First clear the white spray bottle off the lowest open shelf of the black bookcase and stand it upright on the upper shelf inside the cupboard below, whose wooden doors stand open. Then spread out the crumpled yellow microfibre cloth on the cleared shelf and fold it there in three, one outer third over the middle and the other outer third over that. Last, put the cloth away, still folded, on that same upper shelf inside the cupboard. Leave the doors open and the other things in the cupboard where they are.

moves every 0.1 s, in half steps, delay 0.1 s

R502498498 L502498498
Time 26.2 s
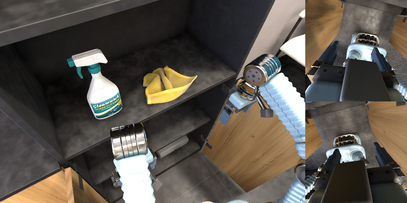C553 R576651349500600500586500552094e617634295 L489654297500600500586500552094e508636231

R502492498 L502492498
R502482498e498486500 L500482500e500486502
R500468500e500468500 L500466500e500468500
R500452500e498456500 L502452498e500456500
R500442500e490456500 L502442498e499456506
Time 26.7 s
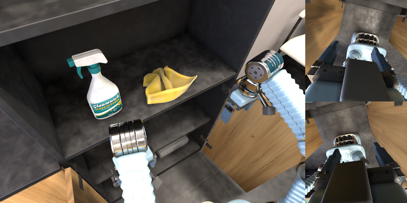C553 R576645349500600500586500552094e617629295 L489648297500600500586500552094e508630231

R502442498e492454500 L500444500e502456508
R502448498e498454498 L500448500e501454504
R502450498e500454498 L502450498e502454502
R500450500e498454500 L502450498e502454500
R500448500e498454500 L502448500e500454502
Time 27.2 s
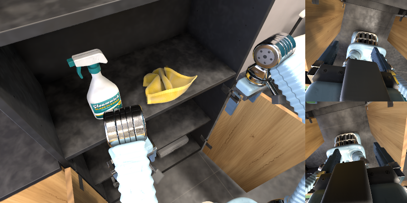C553 R575633349500600500586500552094e616619295 L489636297500600500586500552094e508621232

R502450500e500452502 L502450500e498454500
R502452498e505454503 L502454498e498454498
R502460498e509454502 L500460498e499454494
R502472498e508464500 L500472498e499464494
hold
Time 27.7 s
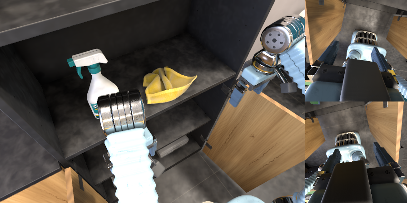C553 R576622349500600500586500552094e617607295 L489625297500600500586500552094e508609232

hold
hold
hold
hold
L496492509510498508476
L488486521522494517500
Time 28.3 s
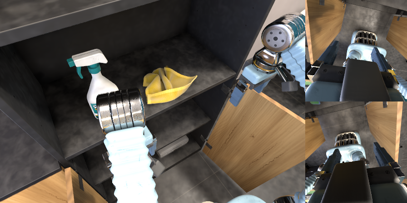C553 R576622349500600500586500552094e617605295 L489625297500600500586500552094e508607231

L481480533535490527500
L474476541542488531500
L471474546545488535500
L469472546547488536500
L471468546547488536500
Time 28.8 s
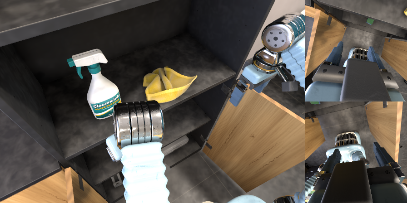C553 R576622349500600500586500552094e617605295 L483621305477594526581503559070e510605222

L471466544547488536500
L471466544548488538500
L471464542549490536500
L470460538549498536500
L466458532549506534500
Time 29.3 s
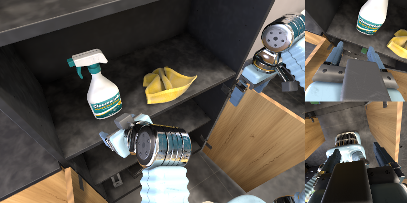C553 R576622349500600500586500552094e617605295 L475613317447564555573502568070e511605210

L464454529547514534500
L463452525545518535500
L464452521542520533500
L467456518540520532500
L476466514532518525500
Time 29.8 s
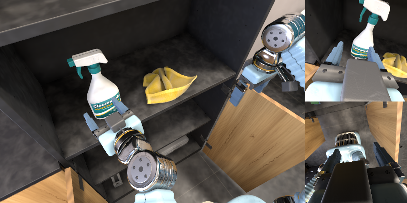C553 R576622349500600500586500552094e617605295 L466603324441521578580498560070e511607201

L488478509520512516500
L495486503510506508500
hold
hold
hold
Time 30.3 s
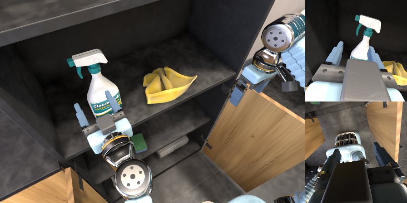C553 R575622349500600500586500552094e617605295 L462598327448500585585500552070e511607199

hold
hold
L501494496
hold
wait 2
L507496515500500500475
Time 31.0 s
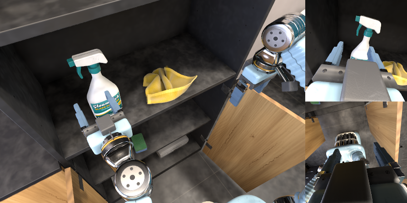C553 R575622349500600500586500552094e617605295 L462598326448500585585500552070e511607199

L515496531
L519496549500502500500
L519496557
L510496561
L499496560
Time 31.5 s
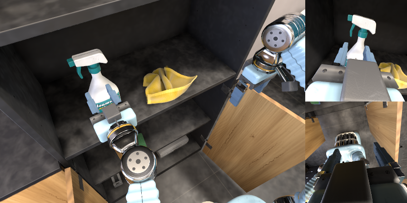C553 R575622349500600500586500552094e617605295 L465598335448500586586500552045e510606207

L486496555
L477496550
L472496547
L473496543
L480496531
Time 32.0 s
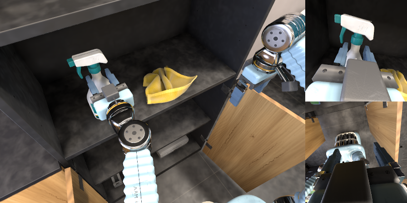C553 R576622349500600500586500552094e617605295 L461598350448501586586500552045e507606221

L488496519
L496496509
L498496502
hold
L502496498500500500460
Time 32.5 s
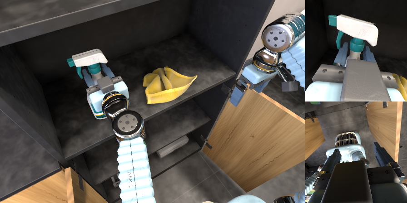C553 R576622349500600500586500552094e617605295 L458598355448500586586500552045e506607227

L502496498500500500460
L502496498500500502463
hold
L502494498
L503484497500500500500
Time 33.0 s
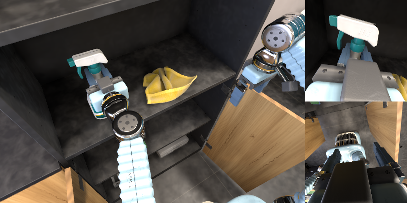C553 R576622349500600500586500552094e617605295 L458597355448500586586500552033e506607227

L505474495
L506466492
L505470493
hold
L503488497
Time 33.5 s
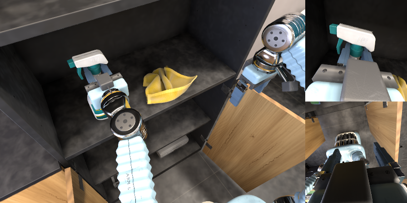C553 R575622349500600500586500552094e617605295 L458594354448501586586500552034e507607227

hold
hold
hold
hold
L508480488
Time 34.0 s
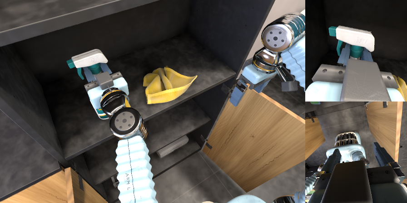C553 R575622349500600500586500552094e617605295 L458593354448500586586500552034e507606227

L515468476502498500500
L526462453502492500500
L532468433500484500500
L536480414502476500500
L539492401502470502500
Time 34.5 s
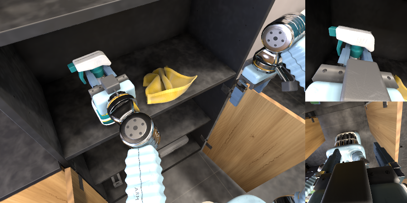C553 R575622349500600500586500552094e617605295 L463588344442501582582500558034e509605220

L536502395502466502500
L530510399502464500500
L520532417502464500500
L512554436502466500500
L503580458502470500500
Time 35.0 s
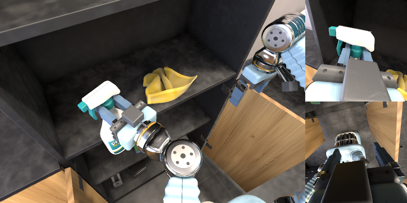C553 R576622349500600500586500552094e617605295 L471593321421500562562501579033e511606206

L496596472502472500500
L494606481500472500500
L494608483500474500500
L494606485500476500500
L491606486500478500500
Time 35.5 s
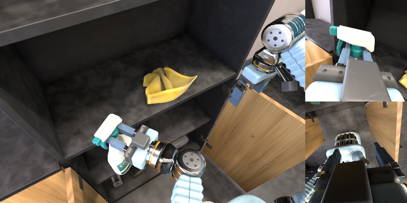C553 R575622349500600500586500552094e617605295 L470619314409500542542500591033e511605211

L490606490500480500500
L486606491500482500500
L487604495500484500500
L487606495498486498500
L485606495498486498500
